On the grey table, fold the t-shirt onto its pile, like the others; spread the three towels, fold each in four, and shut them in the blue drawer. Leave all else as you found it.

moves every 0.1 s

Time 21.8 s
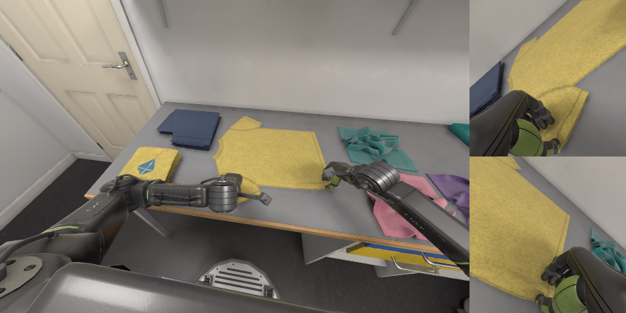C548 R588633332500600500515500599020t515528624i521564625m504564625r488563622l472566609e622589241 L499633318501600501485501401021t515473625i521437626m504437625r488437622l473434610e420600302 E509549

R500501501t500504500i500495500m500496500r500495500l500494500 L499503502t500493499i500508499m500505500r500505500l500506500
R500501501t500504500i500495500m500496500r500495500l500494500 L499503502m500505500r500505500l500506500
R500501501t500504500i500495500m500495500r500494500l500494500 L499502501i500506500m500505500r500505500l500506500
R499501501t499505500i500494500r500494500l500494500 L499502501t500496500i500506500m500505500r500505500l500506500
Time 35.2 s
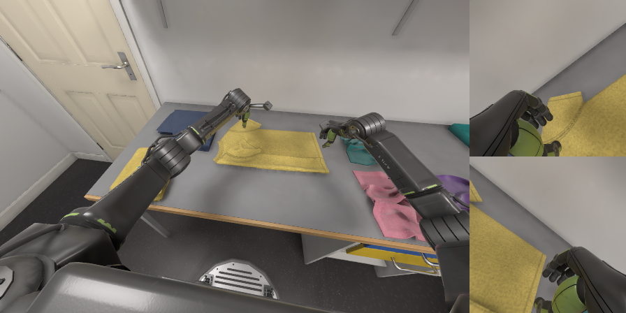C549 R594616372502599513515487598034t515523624i521571625m504571625r487571621l472573610e610585270 L511615404502599513485514402034t515477624i521429625m504429625r488429622l472426609e454579317 E509549

hold
hold
hold
hold
L499498498
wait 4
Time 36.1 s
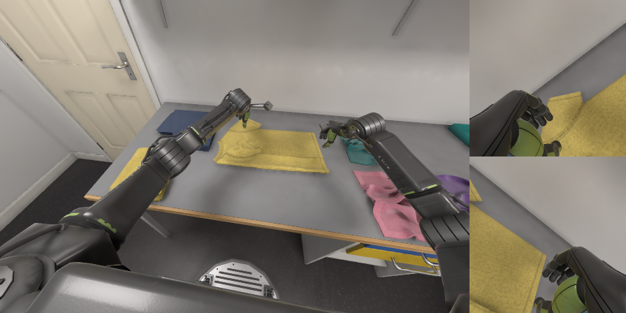C549 R594616372502599513515487598034t515523624i521571625m504571625r487571621l472573610e610585270 L511615403502599513485514402034t515477624i521429625m504429625r488429622l472426609e454579317 E509549

R496498500501501502500
R492498501501501505500
R487498501501501509500
R482497502502502513500e499500502
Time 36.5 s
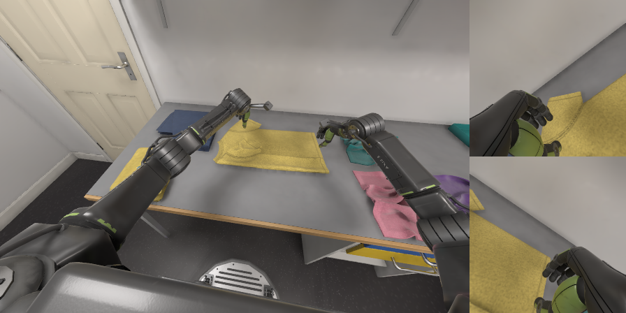C549 R589616373492599515518487598034t515523624i521571625m504571625r487571621l472573610e609586270 L511615403502599513485514402034t515477624i521429625m504429625r488429622l472426609e454579317 E509549

R477496503502503516500e499499502
R474494504502504520500e498500503
R469493504501504524500e497501503
R466490504501505528500e497501503
